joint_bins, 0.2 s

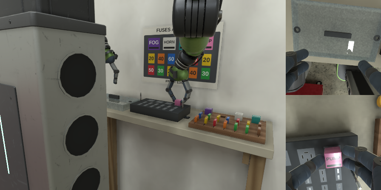R joints -17 7 78 36 -74 100, 496 -38 917, 3 -6 -100, -1 -100 6, 27, tips 0 -22 144, 12 23 147, -12 23 146. L joints 27 -4 103 38 -112 72, 405 312 986, 4 1 -100, -1 -100 -1, 80, tips 0 50 145, 12 -48 147, -12 -48 147. Torso joints 834. Base. Camera -296 -344 1118, 83 52 -22, 54 -84 1

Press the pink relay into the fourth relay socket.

131 125 140 127 118 131 54 128 128 128 128 128 128 128 128 128 128 128 128 128 128 128 163 128 128 128 128 128 128 128 128 128 128 128 128 128
